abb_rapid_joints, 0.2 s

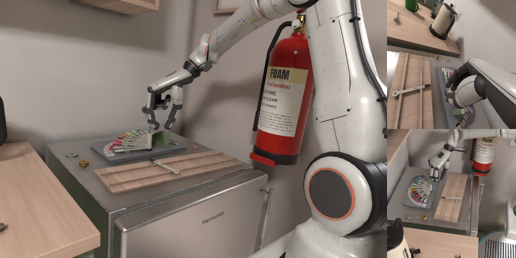R joints 15 18 93 21 71 -108, 652 -22 126, 2 -1 -100, 58 81 1, 16, tips 21 48 177, 34 85 178, 9 86 178, -14 57 94, -30 56 84. Torso joints 432. Base. Camera -49 430 321, 74 -63 -24, -62 -78 11
MoveAbsJ [15.0,17.9,92.9,20.8,70.8,-107.5], vmax, fine, tool0;
g_MoveTo 15.9;
Set_thumb [21.0,48.0,177.0];
Set_index [33.5,84.8,178.2];
Set_middle [9.1,85.6,177.7];
Set_ring [-14.1,56.8,93.8];
Set_little [-30.2,55.7,84.2];
Set_torso [431.6];
Set_base [0.0,0.0,0.0];

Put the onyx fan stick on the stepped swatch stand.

MoveAbsJ [14.6,19.6,93.9,15.3,84.4,-128.7], vmax, fine, tool0;
g_MoveTo 9.1;
Set_thumb [21.5,52.0,175.5];
Set_index [33.6,82.8,177.7];
Set_middle [9.1,84.6,177.2];
Set_ring [-14.2,57.2,93.5];
Set_little [-30.5,55.8,84.1];
